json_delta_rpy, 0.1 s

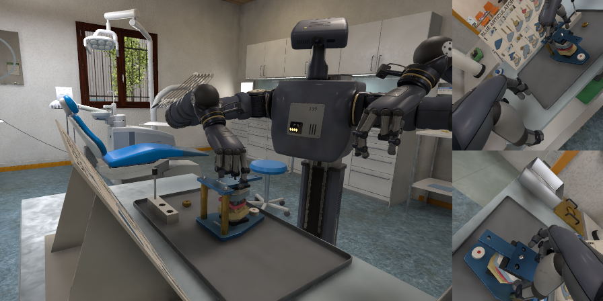R 516 -6 124, 0 0 -100, 28 96 0, 44, tips 15 6 121, 15 87 122, 6 43 73, -10 41 63, -22 39 59. L 389 279 227, 0 0 -100, -87 50 0, 68, tips 15 -5 125, 24 -88 125, 6 -88 126, -10 -40 66, -22 -39 59. Camera 1031 389 330, -76 -61 -20, -63 77 3

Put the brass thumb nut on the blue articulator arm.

{"right": {"position": {"x": -0.4, "y": -2.6, "z": 6.9}, "rotation": {"roll": 0.0, "pitch": 0.0, "yaw": -1.0}, "thumb": {"thumb_x": -1.1, "thumb_y": 0.4, "thumb_z": 0.1}}}
